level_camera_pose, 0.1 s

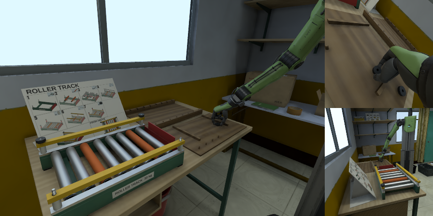R 353 422 931, 0 100 0, -93 0 38, 13, tips 15 28 124, 15 68 125, 7 44 69, -10 40 60. Base. Camera 445, 1 34 94, 100 -4 0
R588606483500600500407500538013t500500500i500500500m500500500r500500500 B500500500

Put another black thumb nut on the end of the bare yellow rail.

R588604483500600500407500538000t500505499i500495499m500500497r500501498
